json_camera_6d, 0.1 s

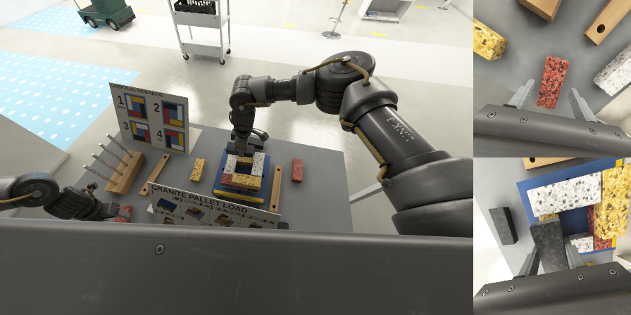R 25 -34 698, 1 52 85, -19 84 -51, 45. L -484 238 634, 0 52 85, 99 -11 6, 68. Base. Camera 731, 0 -52 -85
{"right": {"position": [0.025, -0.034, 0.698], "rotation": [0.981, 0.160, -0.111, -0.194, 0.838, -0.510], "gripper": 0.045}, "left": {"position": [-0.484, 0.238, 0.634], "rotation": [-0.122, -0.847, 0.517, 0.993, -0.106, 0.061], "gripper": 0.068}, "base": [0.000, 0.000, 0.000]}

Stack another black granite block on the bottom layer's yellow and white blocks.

{"right": {"position": [0.026, -0.023, 0.717], "rotation": [0.981, 0.158, -0.117, -0.196, 0.836, -0.512], "gripper": 0.035}, "left": {"position": [-0.484, 0.247, 0.651], "rotation": [-0.114, -0.849, 0.516, 0.993, -0.095, 0.063], "gripper": 0.068}, "base": [0.000, 0.000, 0.000]}
